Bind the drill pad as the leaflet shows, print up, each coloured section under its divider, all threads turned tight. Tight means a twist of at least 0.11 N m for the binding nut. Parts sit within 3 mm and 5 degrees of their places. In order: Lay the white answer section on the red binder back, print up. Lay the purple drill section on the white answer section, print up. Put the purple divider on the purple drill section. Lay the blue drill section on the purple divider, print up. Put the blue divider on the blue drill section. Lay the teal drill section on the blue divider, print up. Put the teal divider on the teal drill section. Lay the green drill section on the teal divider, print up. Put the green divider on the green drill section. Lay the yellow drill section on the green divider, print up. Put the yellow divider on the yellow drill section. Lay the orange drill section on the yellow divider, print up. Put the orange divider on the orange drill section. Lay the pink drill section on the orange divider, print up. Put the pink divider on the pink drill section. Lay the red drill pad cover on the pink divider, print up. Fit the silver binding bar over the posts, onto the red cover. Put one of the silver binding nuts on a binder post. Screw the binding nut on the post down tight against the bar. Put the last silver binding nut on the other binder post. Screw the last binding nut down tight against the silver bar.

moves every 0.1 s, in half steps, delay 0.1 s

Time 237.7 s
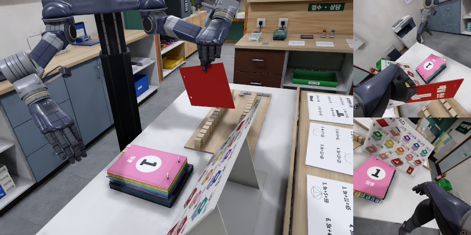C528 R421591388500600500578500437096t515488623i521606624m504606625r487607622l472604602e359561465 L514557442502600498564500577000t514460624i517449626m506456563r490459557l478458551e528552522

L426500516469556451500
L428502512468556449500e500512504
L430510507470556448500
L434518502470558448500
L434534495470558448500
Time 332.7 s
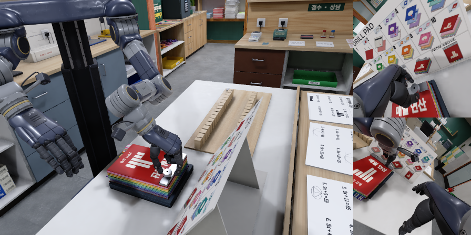C528 R423587370500600499591500458096t515488623i521606624m504606625r487607622l472604602e338572412 L486616389500600499400500502018t515476624i515430625m507456574r490460566l479461559e471584466

L497498502503410501500e448430428
L498498504501426502500
L498498504500458500500
hold
hold
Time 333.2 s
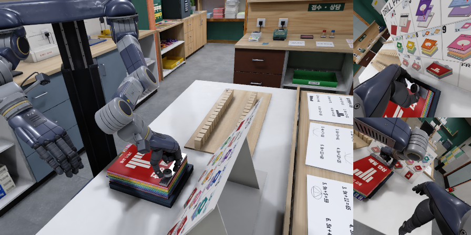C528 R423587370500600499591500458096t515488623i521606624m504606625r487607622l472604602e338572412 L485616389500600500413500451017t515476624i515430625m507456574r490460566l479461559e462572454

L500498504t500498500i500502500
Lt500495500i500505500
Li500505500
Lt500501500i500505500
Lt500501500i500505500
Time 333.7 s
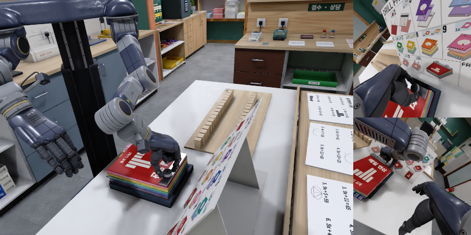C528 R423587370500600499591499458096t515488623i521606624m504606625r487607622l472604602e338572412 L485616389500600500412500452013t515474625i515435625m507456574r490460566l479461559e462572454

Li501505500
Lt500497499i500502499
Lt501488497i501509497m500500499r500500499l500500499
Lt502481495i503515494m500500497r500500497l501500497
Lt502479494i503519493
Lm500500497r500500497l501499497
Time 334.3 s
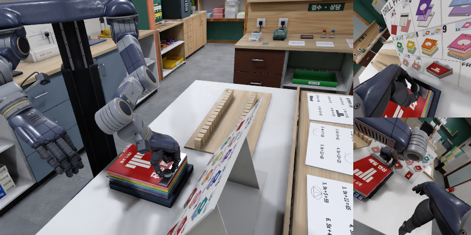C528 R423587370500600499591500458096t515488623i521606624m504606625r487607622l472604602e338572412 L485616389500600500412500452010t515473624i516438625m507456572r490460563l479461557e462572454

L501498502500516500500m500500497r500500497l500500497
L501496502500540500500m500500497r500500497
L501498502500568500500m500500497r500500497l500500498
L501498502500590500500e553556566
L499498503500600500500m500500497r500499497l500499498
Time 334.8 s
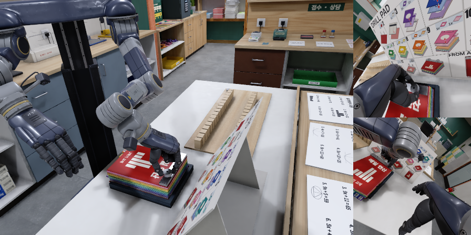C528 R423587370500600499591499458096t515488623i521606624m504606625r487607622l472604602e338572412 L485616389500600500400500497010t515473624i515438625m507456567r490460559l479461554e470582464

L499498503500602500500
L499498503500604500500m500500497e547536577
L498498504498604501500m500500497r499499499l500499499
L498498504498604501500
L498498504500604500500e537504550
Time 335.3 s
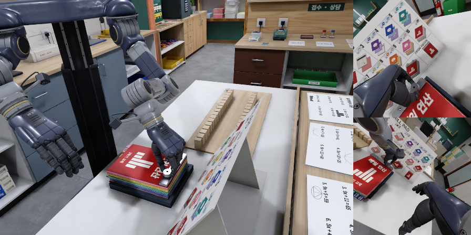C528 R423587370500600499591500458096t515488623i521606624m504606625r487607622l472604602e338572412 L485616389500600500441500581010t517471624i515437625m507456563r490459557l478459551e482592484

L498498504500604500500t499483495m500499500r500499499l500499499
L498498504501604502500
L499498505501604502500
L499498505501604502500
L499498505499600503500
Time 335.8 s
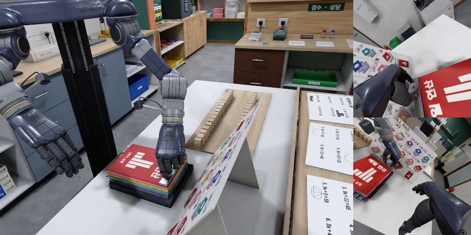C528 R423587370500600499591500458096t515488623i521606624m504606625r487607622l472604602e338572412 L485616389502600501534499594009t515470624i515435626m507455563r490458556l478458551e491586487

L499498505499594503500
L499498505501566502500
L499496505501530502500
hold
hold
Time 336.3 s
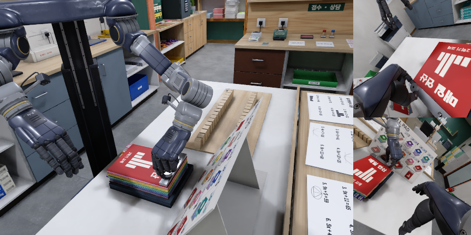C528 R423587370500600499591500458096t515488623i521606624m504606625r487607622l472604602e338572412 L485616389501600499574500567010t514470624i515435626m507455563r490458556l478458551e492578479

L499498503500500500500
hold
Lt502485495i504522492r500499500
hold
hold
L499498503500500500500
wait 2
